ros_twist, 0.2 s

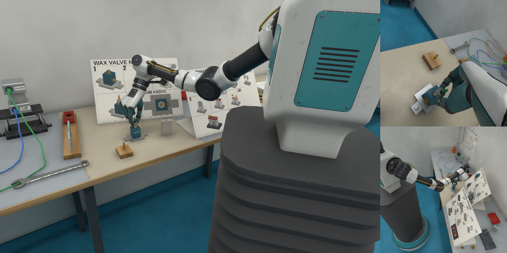R 535 -326 897, 0 1 -100, 30 95 0, 7, tips 15 31 124, 16 60 126, 7 45 63, -10 42 56, -22 41 51. Base. Camera 130 533 1382, 17 -87 -47, -97 -22 5

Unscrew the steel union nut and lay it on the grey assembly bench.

twist: {linear: {x: -0.003, y: 0.002, z: -0.001}, angular: {x: -0.03, y: 0.03, z: -1.42}}
gripper: {position: 0.009}
thumb: {thumb_x: -0.005, thumb_y: -0.040, thumb_z: 0.010}
index: {index_x: -0.003, index_y: 0.043, index_z: 0.010}
middle: {middle_x: 0.000, middle_y: 0.000, middle_z: 0.000}
ring: {ring_x: 0.000, ring_y: -0.005, ring_z: 0.000}
little: {little_x: 0.000, little_y: 0.000, little_z: 0.000}
cmd_vel: {linear: {x: 0.000, y: 0.000}, angular: {z: 0.00}}
